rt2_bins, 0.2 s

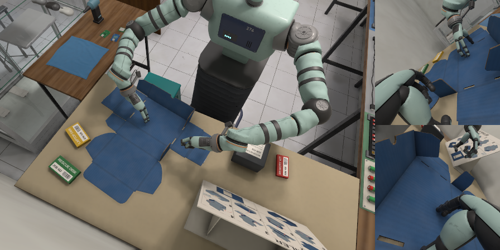R 528 -232 13, -3 3 -100, 42 91 2, 79, tips 14 -7 104, 18 84 106, 3 85 104. L 588 43 84, 3 -26 -97, -44 87 -24, 31, tips 13 -9 91, 13 -69 92, 5 -36 62. Base. Camera 929 127 905, -45 -15 -88, -47 88 9

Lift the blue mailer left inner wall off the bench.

0 128 128 128 128 128 128 8 128 128 128 128 128 128 128 128 128 118 150 111 127 133 128 155 128 128 128 128 128 128 128 128 128 128 128 128
